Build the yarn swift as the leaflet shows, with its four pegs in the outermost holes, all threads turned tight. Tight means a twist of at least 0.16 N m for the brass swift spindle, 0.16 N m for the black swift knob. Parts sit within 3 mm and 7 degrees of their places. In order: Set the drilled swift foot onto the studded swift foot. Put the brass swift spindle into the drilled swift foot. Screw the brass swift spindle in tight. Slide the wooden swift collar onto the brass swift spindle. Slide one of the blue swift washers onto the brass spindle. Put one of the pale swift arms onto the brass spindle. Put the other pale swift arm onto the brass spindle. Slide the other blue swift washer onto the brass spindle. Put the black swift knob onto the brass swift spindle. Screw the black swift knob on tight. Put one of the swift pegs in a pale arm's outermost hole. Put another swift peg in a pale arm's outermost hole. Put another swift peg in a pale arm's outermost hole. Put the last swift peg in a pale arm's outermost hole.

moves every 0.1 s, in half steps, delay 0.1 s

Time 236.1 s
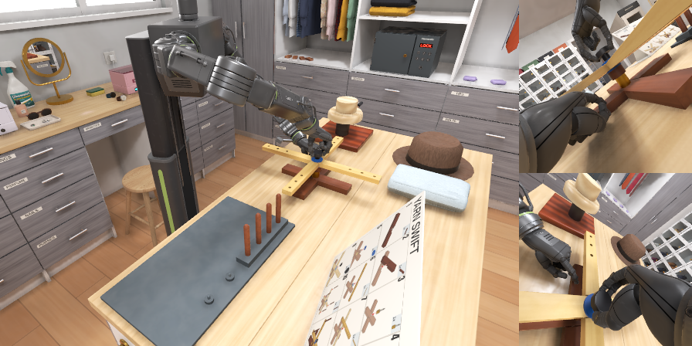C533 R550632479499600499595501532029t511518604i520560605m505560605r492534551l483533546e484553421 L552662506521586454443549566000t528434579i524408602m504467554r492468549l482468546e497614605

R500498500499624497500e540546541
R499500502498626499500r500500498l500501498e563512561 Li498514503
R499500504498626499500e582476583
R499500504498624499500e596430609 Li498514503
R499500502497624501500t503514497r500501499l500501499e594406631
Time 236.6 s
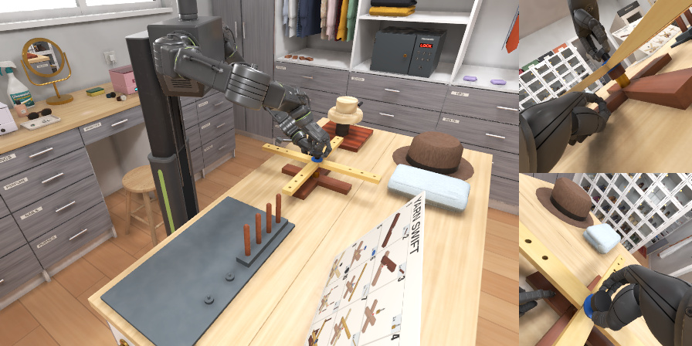C533 R550633479499600501583501444029t511518604i520560605m505560605r492534549l482534544e492559430 L552662506521586454443549566000t528434579i524408602m504467554r492468549l482468546e497614605

R500498500497626501500e581406642
R500498500497626501500e562426639
R500498500497618501500e544454622
R500498500497604501500t504513497r499501499e530474601 Li498514504
R502498501497572501500
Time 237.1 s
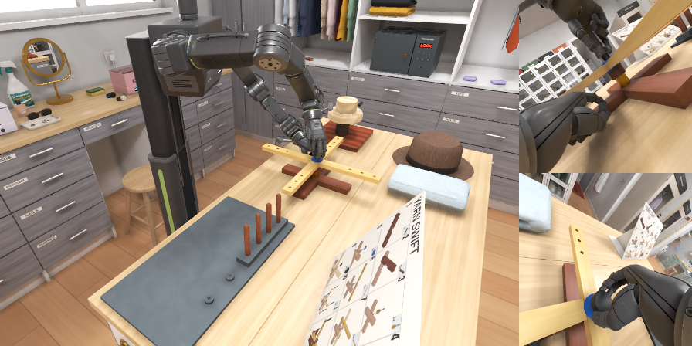C533 R550632479500600500508500400029t511518604i520559605m505560605r492534548l482534543e508542456 L552662506521586454443549566000t528434579i524408602m504467554r492468549l482468546e497614604

hold
R500498500
hold
Li498514504
R500498500500498500500t503511498i499494499m500495499r500501499
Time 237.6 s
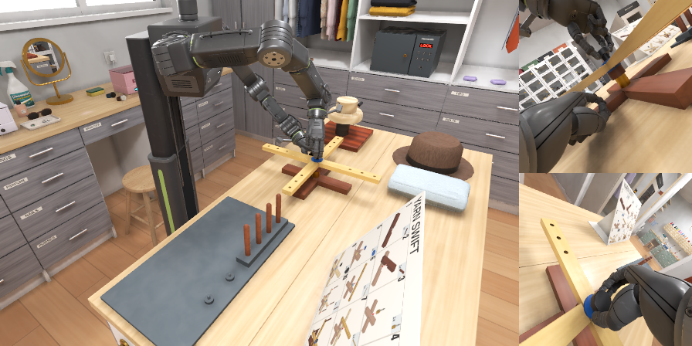C533 R550632479500600499484499401029t512518604i520559605m505560605r491535547l482535543e510541464 L552662506521586454443549566000t528434579i524408602m504467554r492468549l482468546e497614605

R500500500500484500500t501504500i500498500m500498500r500501500
R500500500500464500500t500499500i500501500m500501500r500499500e496482495
R500500500500432500500t500499500i500501500m500501500r500499500
R498500499502402501500t500498500i500502500m500502500e483478453
R498500499502384501500t500498500i500502500m500502500e475488426
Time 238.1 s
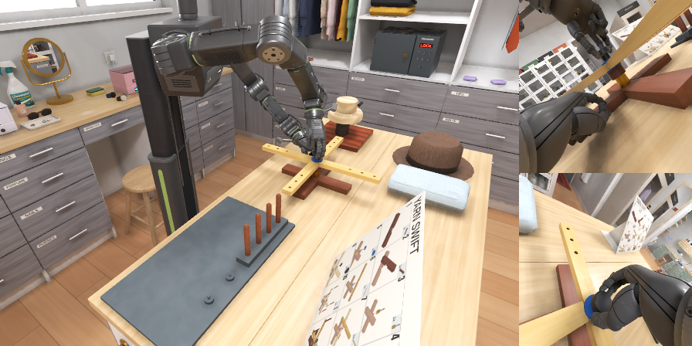C533 R550632479500600499511499401033t512516604i520561606m505561605r491535547l482535543e510539463 L552662506521586454443549566000t528434579i524408602m504467554r492468549l482468546e497614605

R498500499502378501500t500495500i500506500m500505500r500500501l500500501e464498405
R497500501503376499500t500496500i500505500r500500503l501498502e454520388
R496500502503376499500t500498500r500499503l500499504e439544371
R497500501501376498500r500499505l500499503e423562366
R499498497501376498500e411568372
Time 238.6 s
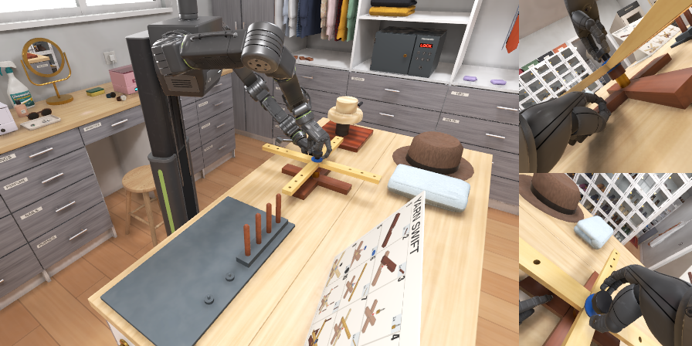C533 R550633479499600500580501440042t512512604i520566606m505566605r491534550l482533545e502540443 L552662506521586454443549566000t528434579i524408602m504467554r492468549l482468546e497614605

R499498494501376498500r500500504l500500501e413562395
R499496494501378498500r500500502l500500501e426536423
R499500494502384497500r500500502e451514454 Le507496497
R501500498502398497500l501500501e475496479
R503498499502432497500l501500501
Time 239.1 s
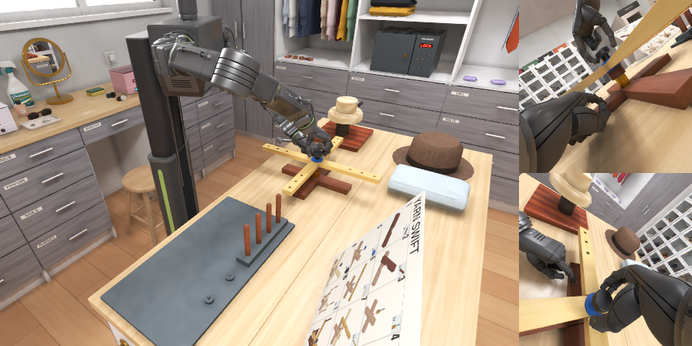C533 R549633478498600499594502535042t512512604i520567606m505566605r492534555l481533548e486550423 L552662506521586454443549566000t528434579i524408602m504467554r492468549l482468546e497614605

R504496501504466498500l500500501
Rl500500501 Li498514503
Rl500500501
R498500499500500500500
Rl500500501
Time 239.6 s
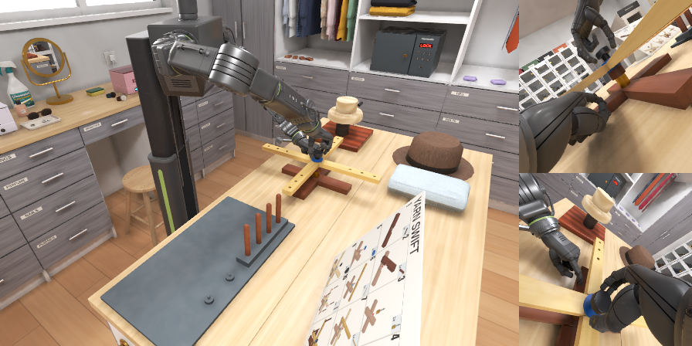C533 R550632478500600500584500555042t512512604i520567606m505566605r492534555l482533549e485548423 L552662506521586454443549566000t528434579i524408602m504467554r492468549l482468546e497613605

Rt500503500i499497500m500497500
Rt500505500i499494500m500495500
Rm500495500
Rt500505500i500494500m500495500
Rt500504500i500499500m500495500 Li498514504
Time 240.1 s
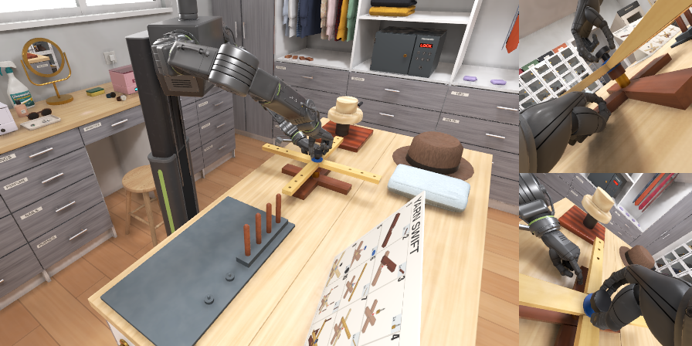C533 R550632478500600500584500555034t512516604i520562606m505562605r492534555l482533550e485548423 L552662506521586454443549566000t528434579i524408602m504467554r492468549l482468546e497613605

R499500502t500504500m500499500
Ri500496499m500498499
Rt501508498i500493498m500496498r500500498l501500499
Rt501513497i499491498m500493497l501500498
Rm500493498r500500497
R497498501500502500500t501513497m500493498l501500498
R497498501500516500500r500500498l501500498
R496500502500536500500i499492498r500500498
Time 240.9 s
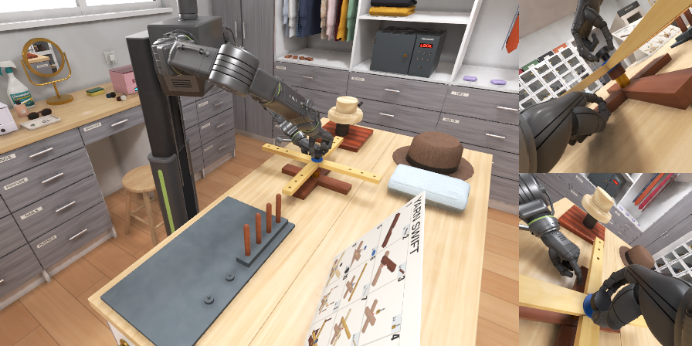C533 R550633478500600500584500555029t512518604i520561605m505560605r492534553l482533548e485548423 L552662506521586454443549566000t528434579i524408602m504467554r492468549l482468546e497613605

R498500503500570500500
R499500502500598500500t503513497r500500498l500500498 Li498514504
R499498502498618499500e522552521
R499498502499624497500
R499498504499626497500r500501498l500501498e563512561
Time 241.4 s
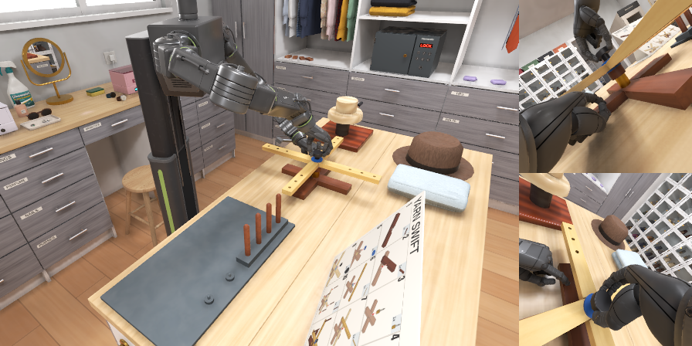C533 R550633478499600500600501497029t512519604i520561605m505560605r492533550l482533545e484558422 L552662506521586454443549566000t528434579i524408602m504467554r492468549l482468546e497613605

R499500504498626499500e580478582
R499500504497624501500e598426610
R499498502497624501500e594402631
R500498500497626501500t504512497r500501499l500501499e582404645
R500498500496626499500e560428635 Li499513504
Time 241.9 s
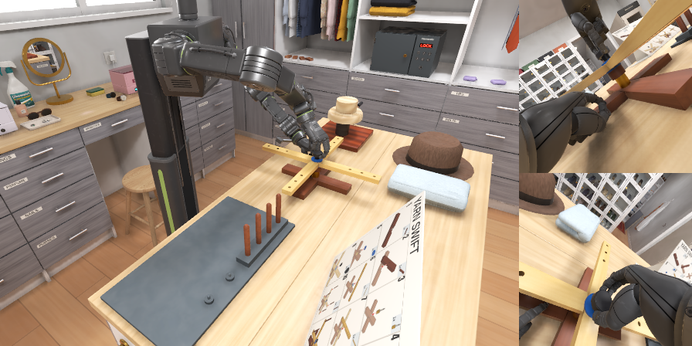C533 R549633479499600501558501418029t511519604i520561605m505560605r492534548l482534543e501551440 L552662506521586454443549566000t528434579i524408602m504467554r492468549l482468546e497613605

R500496500497618501500e544454622
R500496500497604501500e531478599
R502496501498572499500t503513497i499492499r499501499 Li498513504
Re507494533 Li498514504
R500498500
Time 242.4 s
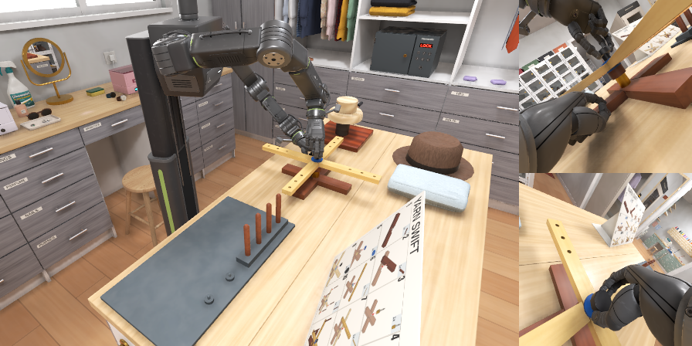C533 R550633479500600500487500401029t512518604i520560605m505560605r492536547l482535542e510541463 L552662506521586454443549566000t528434579i525407602m504467554r492468549l482468546e497614605

Li498514503
hold
R500498500500498500500t502510498i499494499m500495499 Li498513503
R500498500502484501500t501503500i500498500m500498500 Li498513503
R500498500502464501500t500499500i500501500m500501500
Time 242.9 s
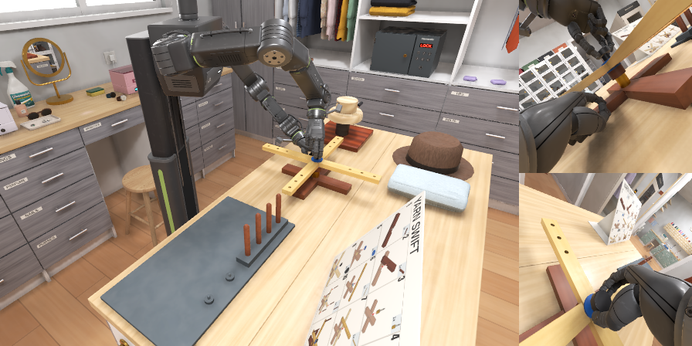C533 R550632479500600499485499401030t512518604i520560605m505560605r491536547l482535542e510541465 L552662506521586454443549566000t528434579i525408602m504467554r492468549l482468546e497614605

R498500499500430500500t500499500i500501500m500501500
R498500499500402500500t500498500i500502500m500502500e483480453 Li498514504
R498500499500384500500t500498500i500502500m500502500e475490429
R497500501502378501500t500496500i500505500m500505500r500499501l500500501e467500409
R496500499502376501500t500496500l501498502e454518388 Li497514504
